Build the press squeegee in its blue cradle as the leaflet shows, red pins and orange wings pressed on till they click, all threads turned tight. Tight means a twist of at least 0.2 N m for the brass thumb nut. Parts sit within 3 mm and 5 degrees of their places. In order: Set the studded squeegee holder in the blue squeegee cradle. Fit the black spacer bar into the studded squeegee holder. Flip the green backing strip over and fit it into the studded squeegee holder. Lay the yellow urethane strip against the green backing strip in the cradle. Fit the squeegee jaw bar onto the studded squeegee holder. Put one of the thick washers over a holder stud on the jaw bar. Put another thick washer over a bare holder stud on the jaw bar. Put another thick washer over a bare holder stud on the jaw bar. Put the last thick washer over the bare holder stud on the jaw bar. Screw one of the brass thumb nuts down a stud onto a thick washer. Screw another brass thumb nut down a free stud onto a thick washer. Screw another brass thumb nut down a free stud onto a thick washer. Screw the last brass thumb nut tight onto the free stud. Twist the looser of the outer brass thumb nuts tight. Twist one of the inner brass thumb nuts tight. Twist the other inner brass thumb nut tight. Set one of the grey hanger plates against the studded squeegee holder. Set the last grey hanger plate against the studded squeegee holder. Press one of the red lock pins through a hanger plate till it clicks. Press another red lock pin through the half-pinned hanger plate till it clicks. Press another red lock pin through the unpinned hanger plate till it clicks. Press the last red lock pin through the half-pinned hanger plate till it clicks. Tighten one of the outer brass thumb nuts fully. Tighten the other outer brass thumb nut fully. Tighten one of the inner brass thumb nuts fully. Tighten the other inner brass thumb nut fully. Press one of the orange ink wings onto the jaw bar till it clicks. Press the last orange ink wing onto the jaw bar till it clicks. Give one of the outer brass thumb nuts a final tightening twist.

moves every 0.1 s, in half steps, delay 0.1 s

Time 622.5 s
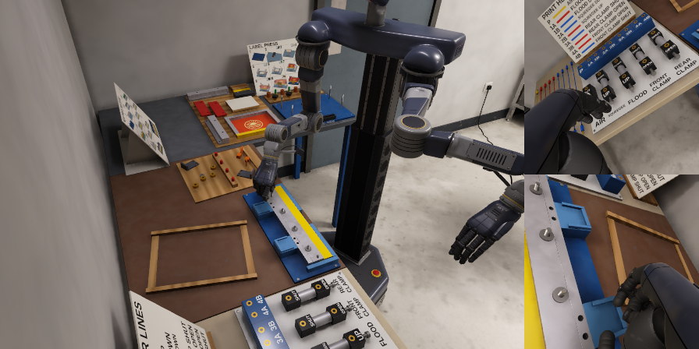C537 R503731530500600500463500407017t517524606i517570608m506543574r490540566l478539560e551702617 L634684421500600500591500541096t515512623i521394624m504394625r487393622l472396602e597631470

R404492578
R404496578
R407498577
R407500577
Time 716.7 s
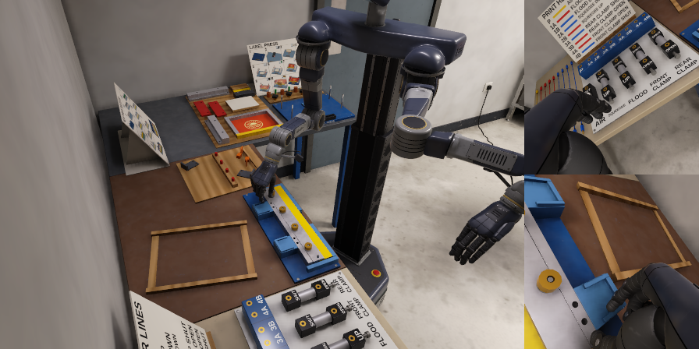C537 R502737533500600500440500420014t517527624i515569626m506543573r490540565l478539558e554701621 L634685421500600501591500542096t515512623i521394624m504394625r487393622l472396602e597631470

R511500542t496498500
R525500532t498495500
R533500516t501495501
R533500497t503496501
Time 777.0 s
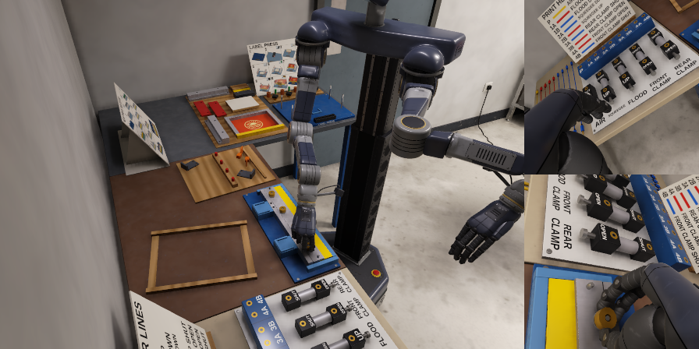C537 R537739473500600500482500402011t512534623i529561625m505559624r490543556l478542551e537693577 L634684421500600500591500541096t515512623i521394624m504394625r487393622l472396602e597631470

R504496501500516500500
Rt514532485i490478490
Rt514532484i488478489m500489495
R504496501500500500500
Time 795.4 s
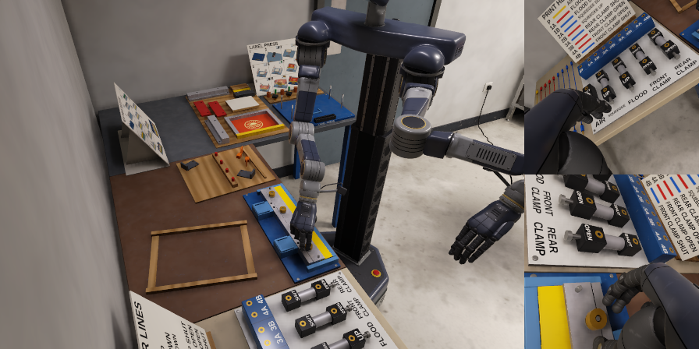C537 R536735473500600500473500404035t514522624i524573625m507572625r490541562l478540556e538693577 L634684421500600500591500542096t515512623i521394624m504394625r487393622l472396602e597631470

Rr500500502l500500502
hold
Rr500500502l500500502
R499498508500498500500i500499500m500499500r500499501l501500501
R496494518500488500500r500499501l501500501
R489490530500478500500
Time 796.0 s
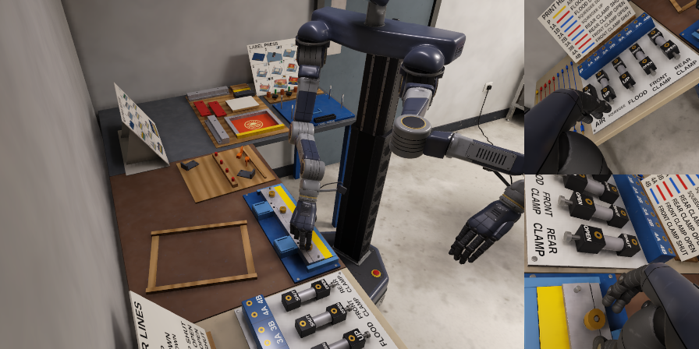C537 R536734474500600500473500404034t515522625i524572625m507571625r490541566l478539559e538693577 L634684421500600500591500541096t515512623i521394624m504394625r487393622l472396602e597631470

R485490543500468500500
R481492555500458500500
R478494562500450500500
R478496562500450500500
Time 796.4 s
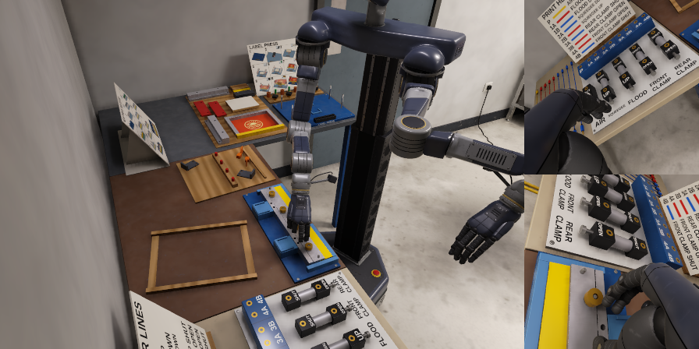C537 R533732482500600500496500400034t515522625i524571625m507571625r490540566l479539559e536696585 L634684421500600500591500541096t515512623i521394624m504394625r487393622l472396602e597631470

R481498555500454500500
R484500545500462500500
R489504532500476500500
R493508519502486501500
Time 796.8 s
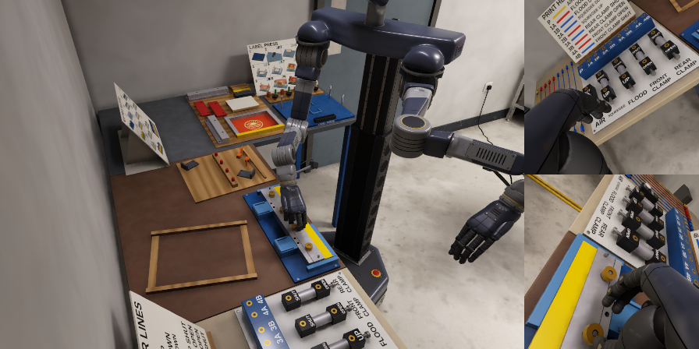C537 R529732494500600499530499405034t515522625i524571625m507571625r490540566l479539559e534698592 L634684421500600500591500541096t515512623i521394624m504394625r487393622l472396602e597631470

R497506509
hold
hold
hold
R501508503
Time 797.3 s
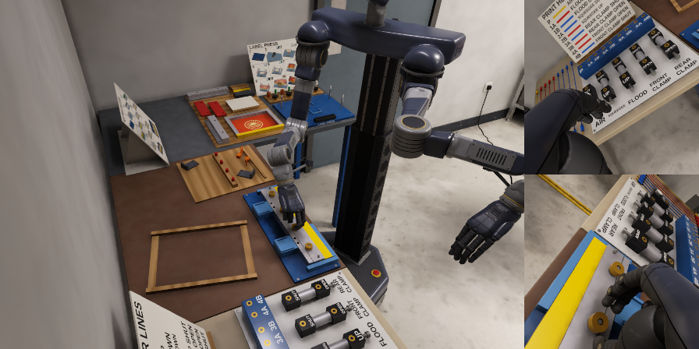C537 R528733496500600500536500407034t515522625i524571625m507571625r490540566l479539559e534698592 L634684421500600500591500541096t515512623i521394624m504394625r487393622l472396602e597631470

R501520503
R501524503
R501520503
R501512503
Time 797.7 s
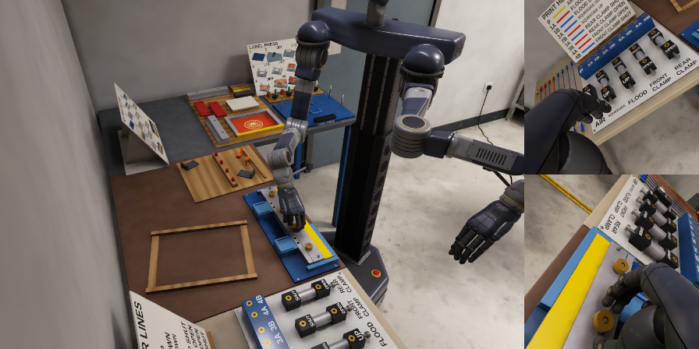C537 R528737496500600500536500407034t515522625i524571625m507571625r490540566l479539559e534698593 L634684421500600500591500541096t515512623i521394624m504394625r487393622l472396602e597631470

hold
R499498502
Rt500505500i500496500m500496500
Rt500506500i500495500m500495500
Rt500506500i500495500
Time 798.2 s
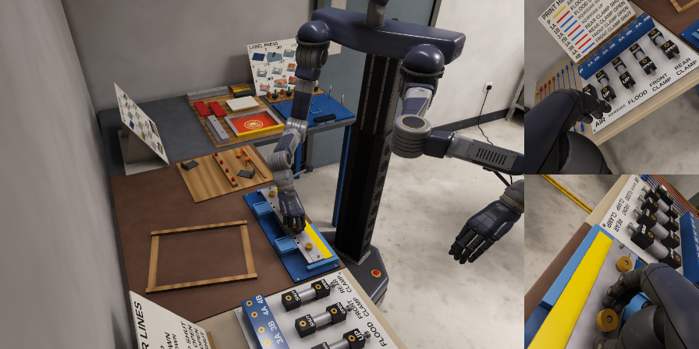C537 R528738496500600500536500407032t515523625i524570625m507570625r490540566l479539559e534698593 L634684421500600500591500541096t515512623i521394624m504394625r487393622l472396602e597631470

Rt500505500i500495500m500495500
Rt500505500i500495500m500495500
Rt500505500i500497500m499500500
R501500504501500498500t500502499m500499499
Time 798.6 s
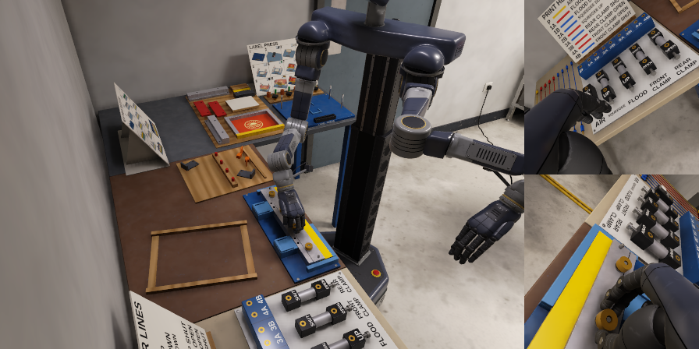C537 R528738495500600500536500407020t515530625i524565626m507565626r490540566l479539559e534698593 L634684421500600500591500541096t515512623i521394624m504394625r487393622l472396602e597631470

Rt501514496i499493498m499493497r500500499l500500499
Rt503525490i498487495m499486494r500500497l500500497
Rt503528489i497485495m499485494
R499498502500502500500t503527489i497485495m500485494r500500497
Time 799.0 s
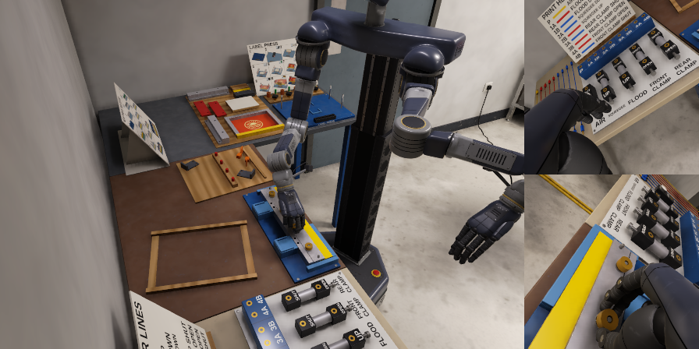C537 R528738496501600500536500407017t515532624i524563625m506565625r490540565l479539558e534698593 L634684421500600500591500541096t515512623i521394624m504394625r487393622l472396602e597631470

R499498502500516500500t503527489m500485494r500500497l501501498
R499498502497530501500t503528488l501501498
R499498504497536501500t503529488i498485495r500500497l501501498
R499498504500536500500r500500497l500500498
